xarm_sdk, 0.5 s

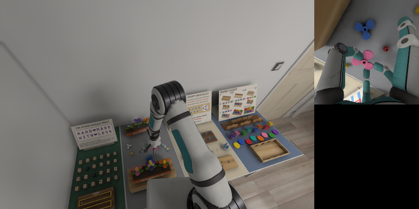R 466 182 68, 0 0 -100, 100 0 0, 35, tips 0 -25 132, 101 -33 138, 15 20 132, -15 21 132, -99 -32 140. Base. Camera 23 184 1009, 69 -4 -72, -5 -100 0
arm.set_servo_cartesian([465.6, 181.9, 68.4, 179.8, 0.1, 90.2])
arm.set_gripper_position(188)
arm.move_thumb(0.0, -25.0, 132.5)
arm.move_index(101.4, -32.9, 137.9)
arm.move_middle(15.3, 20.4, 132.3)
arm.move_ring(-15.5, 20.8, 132.4)
arm.move_little(-98.8, -31.9, 139.9)
base.move(0.0, 0.0, 0.0)

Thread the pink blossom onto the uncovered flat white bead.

arm.set_servo_cartesian([511.8, 237.6, 116.0, 180.0, 0.3, 111.4])
arm.set_gripper_position(108)
arm.move_thumb(0.0, -23.1, 131.4)
arm.move_index(98.8, -32.0, 139.6)
arm.move_middle(13.6, 18.2, 131.0)
arm.move_ring(-13.5, 18.4, 131.1)
arm.move_little(-98.5, -31.7, 140.1)
